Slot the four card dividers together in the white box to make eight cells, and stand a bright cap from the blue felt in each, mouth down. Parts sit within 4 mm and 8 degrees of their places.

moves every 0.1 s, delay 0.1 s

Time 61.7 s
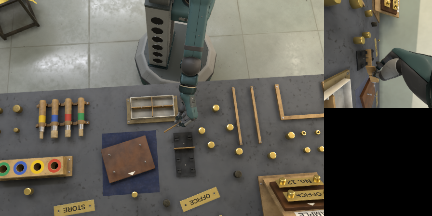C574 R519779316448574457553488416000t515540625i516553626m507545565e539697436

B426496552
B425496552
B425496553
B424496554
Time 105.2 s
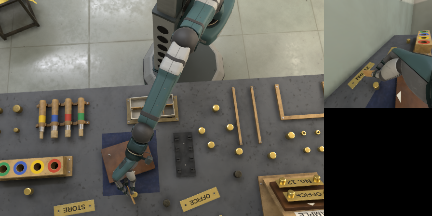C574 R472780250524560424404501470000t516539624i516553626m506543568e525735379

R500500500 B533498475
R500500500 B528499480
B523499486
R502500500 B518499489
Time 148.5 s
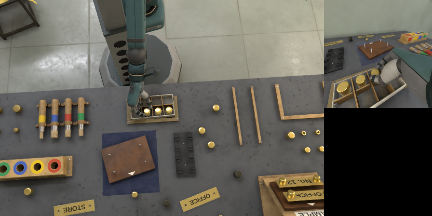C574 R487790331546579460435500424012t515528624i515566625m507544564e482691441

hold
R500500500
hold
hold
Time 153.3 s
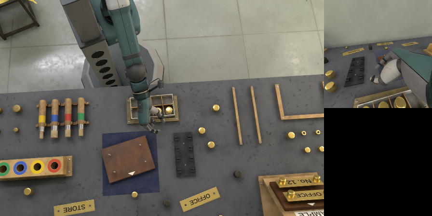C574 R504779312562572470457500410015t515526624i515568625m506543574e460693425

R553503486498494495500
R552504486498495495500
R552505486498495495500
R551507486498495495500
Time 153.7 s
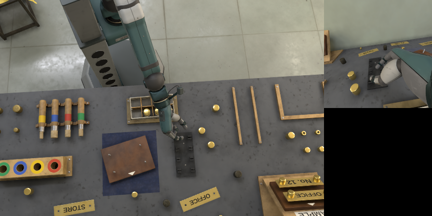C574 R527781306570567474465500406015t515526624i515568625m506543574e467698415

R547507487498496495500
R535507491499497496500
R522507495
R510505498500499498500
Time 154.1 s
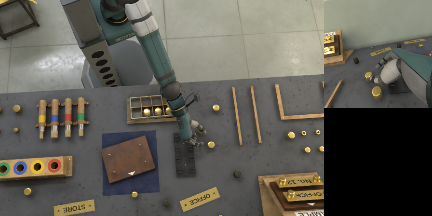C574 R543783301574563476470500405015t515526624i515568625m506543574e476705407

R504502499
hold
hold
hold
R507501495t500494500i500506500
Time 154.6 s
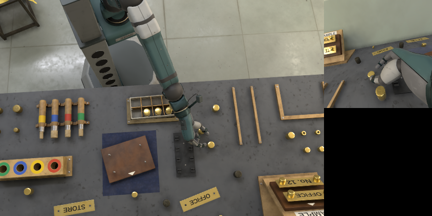C574 R546785300575562477470500405015t515526624i515568625m506543574e478706405

R514504490500499500500
R515509490
R511512493500499500500
R505513497
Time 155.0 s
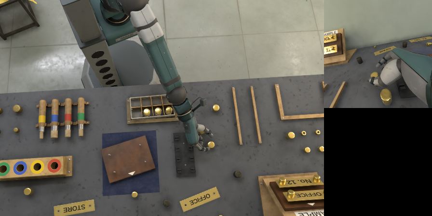C574 R551787297576562478471501404023t515521624i516574625m506543574e480710402

R501512499
R500508500
R500504500
hold
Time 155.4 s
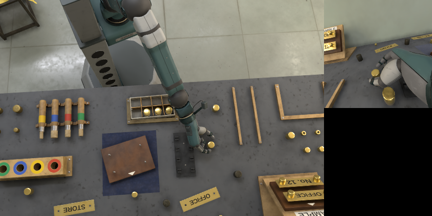C574 R552791297576562478472501404023t515520624i516574625m506543574e482713400

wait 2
Rt500504500i499497500
hold
Rt500504500i500496500
Rt500503500i500496500
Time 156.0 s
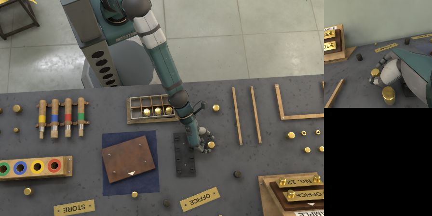C574 R552792297576561478472500404020t515523624i515573625m506543574e482713400

Rt500503500i500496500
Ri500496500
Rt500503500i500496500
Rt500503500i500496500
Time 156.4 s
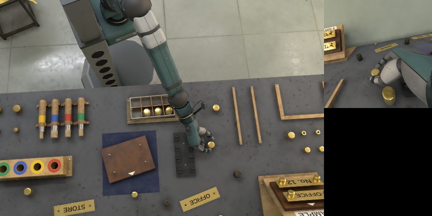C574 R552792297576561478472500404015t515526624i515569625m506543574e482713400

Rt500503500i500496500
Rt500501500i500498500
Rt501504499i501495499m500500498
Ri501494498m500500497
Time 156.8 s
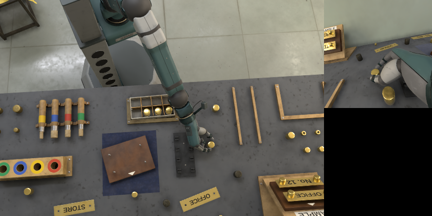C574 R552792297576561478472500404012t515528624i515567626m506543574e482713400

Rt501506499i501492498
Rt500506499i500493499m500500497
R499494500i500494499m500500497
R498484501m500500497
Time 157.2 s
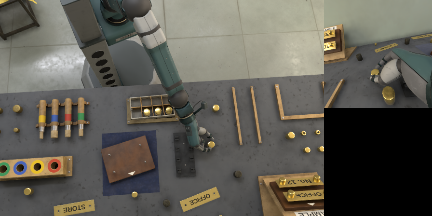C574 R552792297576562478472501404012t515528624i515566625m506543570e482713400

R488475505499501500500m500500497
R473473512499503500500
R461476518500504500500m500500497
R455482521501505500500
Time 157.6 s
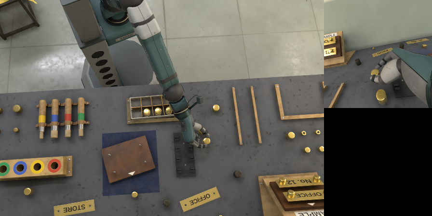C574 R544782300575561475469500405012t515528624i515565625m506543567e478707405

R453488521500506500500
R451492522500506500500m500501499
R450495523500506501500
R450496522500507501500
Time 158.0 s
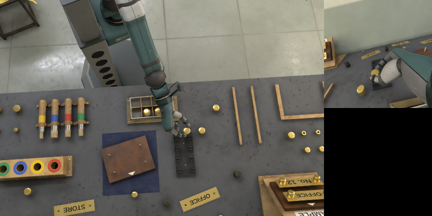C574 R526777308573561470462500407012t515528624i515565625m506544565e467697417

R450498522501507500500
R450500522501508500500
R450501523500508500500
R450502522500509501500
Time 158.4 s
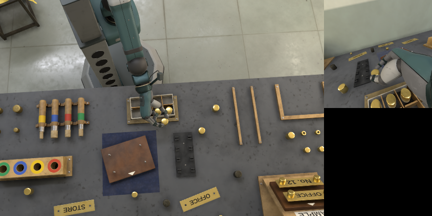C574 R503776318569561461451500413012t515528624i515565625m506544564e459692429

R450504522501509501500
R451506521501509500500
R459507518500508500500
R472508512500506500500
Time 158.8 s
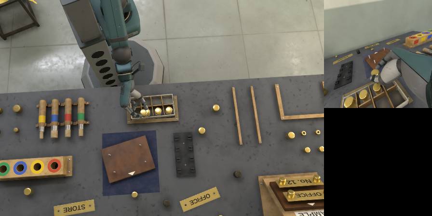C574 R482778328563561453440500420012t515528624i515565625m506544564e454689440

R484507506
R492504502
R496501500500501501500
hold
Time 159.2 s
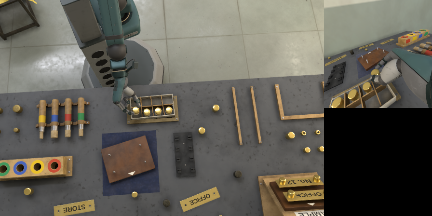C574 R476781330561561450437500423012t515528624i515565625m506544564e453689442

hold
hold
R500507500
R500515500
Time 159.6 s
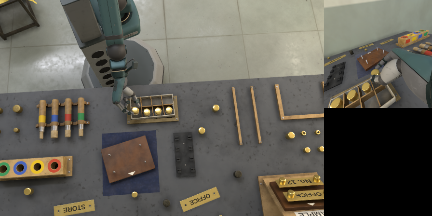C574 R476781330561562450437500423012t515528624i515565625m506544564e453689442

R500519500
R500519500
R500515500
R500509500
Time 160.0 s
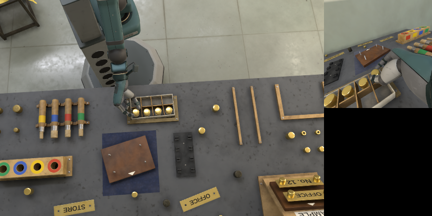C574 R476789330561562450437500423012t515528624i515565625m506544564e454690435

R500504500
hold
hold
hold
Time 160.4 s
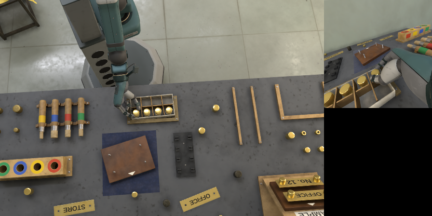C574 R476790330561562450437500423012t515528624i515565625m506544564e454690432

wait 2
Rt500503499i500497499
Rt501500500i500499500
Rt500498500i500502500
Rt500498500i500502500
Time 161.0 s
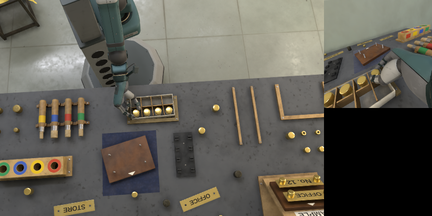C574 R476790330561562450437500423013t515527624i515566626m506544564e454690432

hold
Ri500501500
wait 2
R500497500
R500491501
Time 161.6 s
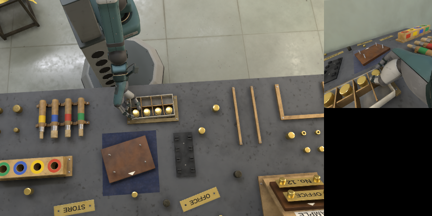C574 R476790330561562450437500423015t515526624i515568625m506544564e454690432

R500484501m500500502
R500478500m500499505
R501478500m500500504
R501483500500500500500m500498504
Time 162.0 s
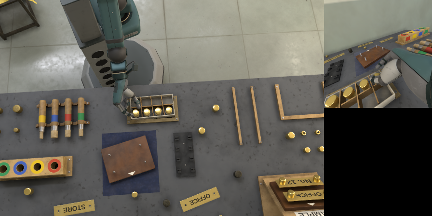C574 R476786330561562450437500423016t515525624i515568625m506544565e453689438

R500490500m500499504
R500496500
R500498500
Rm500500502
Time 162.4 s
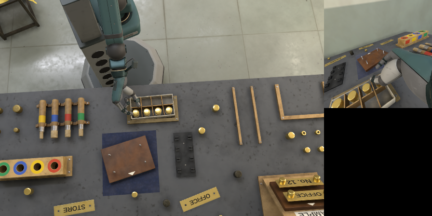C574 R476779330561562450437500423015t515525624i515569626m506542571e453689443

Rm500501502
hold
hold
Rm500501501 B504500497
B515500488
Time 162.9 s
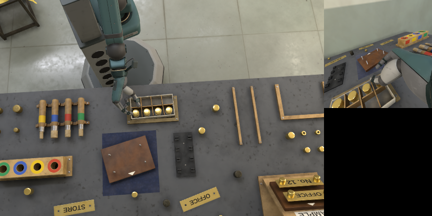C574 R476779330561562450437500423015t515525624i515569626m506543573e453689443

B531499475
R502500500 B545498462
R501500500 B554498456
B556498456
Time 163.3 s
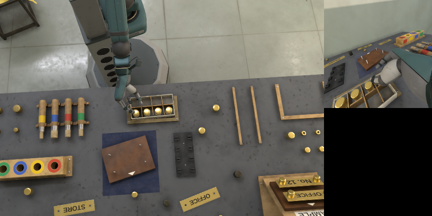C574 R479779332557562446432500427016t515525624i515569626m506543574e463689446

B552498458
B542498464
B529499476
B513500491
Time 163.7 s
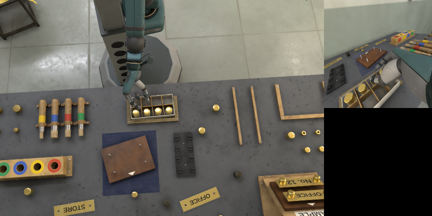C574 R485779336550562439423500436016t515525624i515569626m506543574e484689451

R499500500
hold
hold
hold
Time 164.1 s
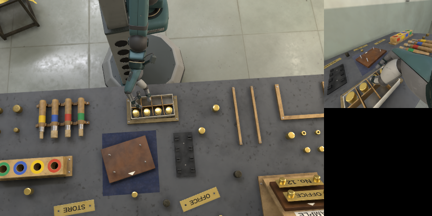C574 R486779336549562438422500438016t515525624i515569626m506543574e487689452

hold
R510499498500498500500
R522499495501495501500
R535499492501491501500
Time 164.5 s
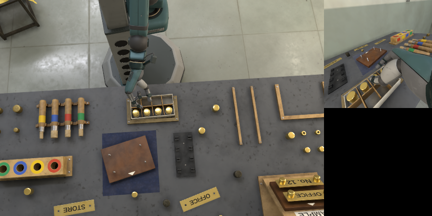C574 R487779336550562439423500437016t515525624i515569626m506543574e487689451

R544499490501489501500
R550500490501488501500
R553500489501488501500
R554500489501488501500
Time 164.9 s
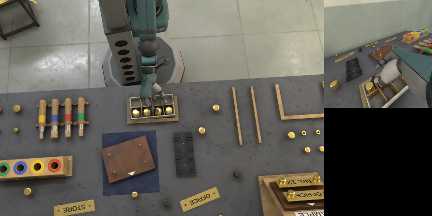C574 R505779332557564448433500426016t515525624i515569626m506543574e489689448

R554500490501488501500
R554500490501488501500
R555500489500489501500
R555501489501489501500
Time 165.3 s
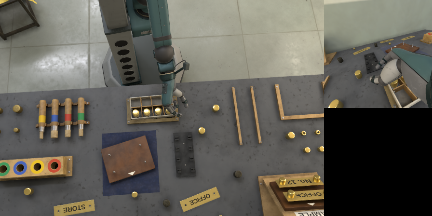C574 R527779328564566459447500416016t515525624i515569626m506543574e492690441

R554501490501490501500
R554501490500490501500
R554501490500490501500
R554501490501491501500
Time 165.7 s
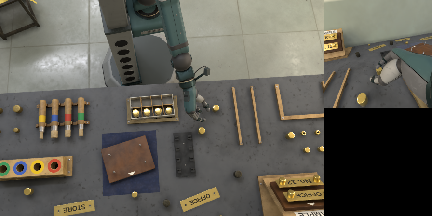C574 R549779323568567470460500408016t515525624i515569626m506543574e498693432

R554501490501491501500
R554501490500492501500
R553502490500492501500
R553502490500492501500
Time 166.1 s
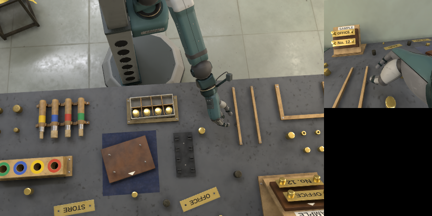C574 R572780319569569480472500404016t515525624i515569626m506543574e507699424

R553502490500493501500
R553502490500493501500
R553502490500493501500
R553503489500494501500
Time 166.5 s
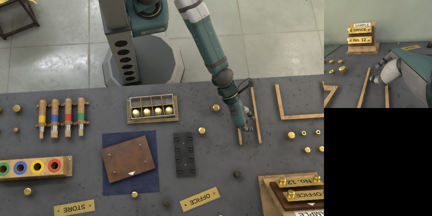C574 R592781316570571487482500402016t515525624i515569626m506543574e517707416

R552503489500494501500
R551504490500494501500
R547505491500495501500
R535506493499496501500
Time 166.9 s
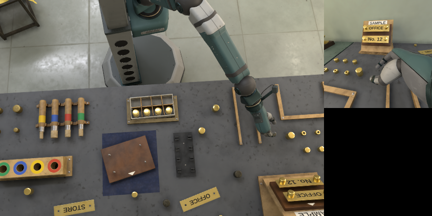C574 R617783311569573495492501400016t515525624i515569626m506543574e528719408

R522505495499498500500
R510503497
R504501499500500500500
hold
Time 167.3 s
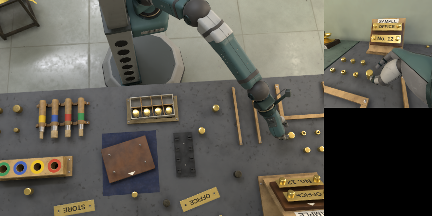C574 R627785309568573498496500400016t515525624i515569626m506543574e535729405

hold
R500500500
hold
R501500500t500494500i500505500
R505503498
R509506496500499500500
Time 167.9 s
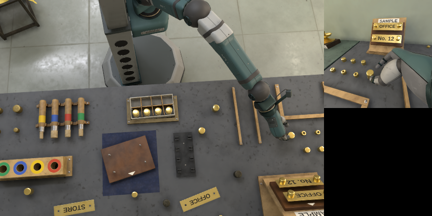C574 R628785308568573498497500400019t515523624i515571626m506544574e535729404

R513511494
R514513494
R510512496
R505509498
